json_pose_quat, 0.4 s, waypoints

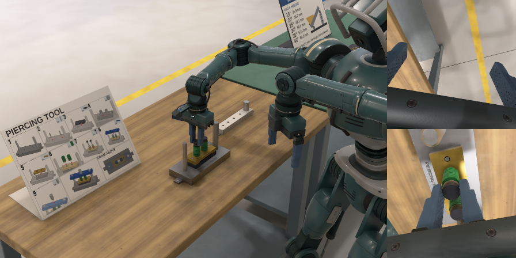R 485 -293 117, 1 0 -100, 50 -87 1, 22. L 400 116 299, 0 0 -100, 0 100 0, 110. Base. Camera 1055 1103 1052, -32 -80 -51, -93 37 0
{"right": {"position": [0.485, -0.293, 0.117], "rotation": [0.003, 0.966, 0.260, 0.003], "gripper": 0.022}, "left": {"position": [0.400, 0.116, 0.299], "rotation": [0.000, -0.001, 1.000, 0.000], "gripper": 0.110}, "base": [0.000, 0.000, 0.000]}

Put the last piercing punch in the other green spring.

{"right": {"position": [0.485, -0.293, 0.110], "gripper": 0.000}}
